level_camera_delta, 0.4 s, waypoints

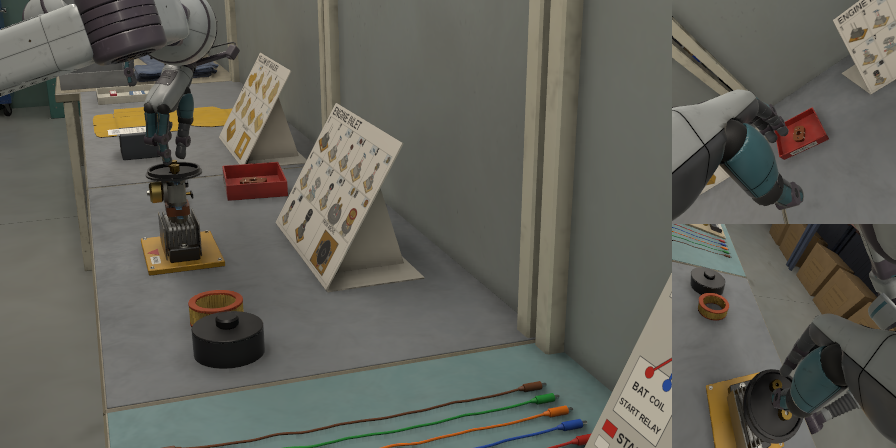R -333 407 1703, -1 100 0, -46 0 -89, 11, tips 22 36 153, 23 80 155, 9 55 93. L -447 323 2131, -1 100 0, -97 -1 -26, 80, tips 21 -8 153, 34 -108 155, 9 -108 154. Base. Camera 628, -1 31 95, 100 3 0

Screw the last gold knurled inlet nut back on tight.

R500499500499386499499t500500500i500500500m500500500 L500500499500500500499t500500500i501500500m500500500 B500500500
